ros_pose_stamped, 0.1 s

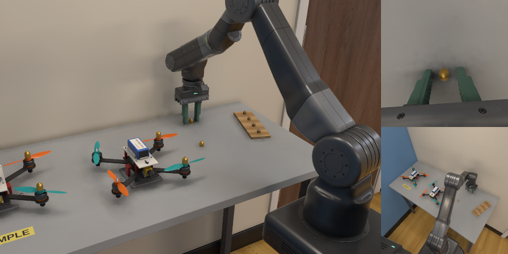R 671 8 13, 0 1 -100, 7 100 1, 36. Camera -379 734 624, 74 -51 -45, -56 -83 3
pose: {position: {x: 0.6714, y: 0.0077, z: 0.0133}, orientation: {x: -0.036, y: -0.999, z: -0.004, w: 0.002}}
gripper: {position: 0.0356}

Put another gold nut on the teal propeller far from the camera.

pose: {position: {x: 0.6708, y: 0.0076, z: 0.0134}, orientation: {x: -0.036, y: -0.999, z: -0.002, w: -0.002}}
gripper: {position: 0.0086}
